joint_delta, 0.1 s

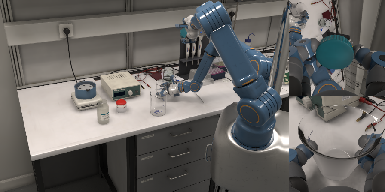R joints 47 62 3 96 -46 -53 84, 563 -432 46, 94 -1 -34, -1 -100 -1, 62, tips 0 -42 115, 15 42 117, -15 42 117. L joints -29 39 38 96 -80 30 -122, 412 -303 460, 50 -66 -56, 34 -45 83, 45, tips 0 33 116, 15 -34 117, -15 -34 117. Torso joints 332. Camera 85 1191 882, 30 -83 -46, -94 -35 1

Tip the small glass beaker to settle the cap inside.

R497470500528503497488485t500520495i500484497m500483497 L494508486505476489524485t500483493i484516492m516514494
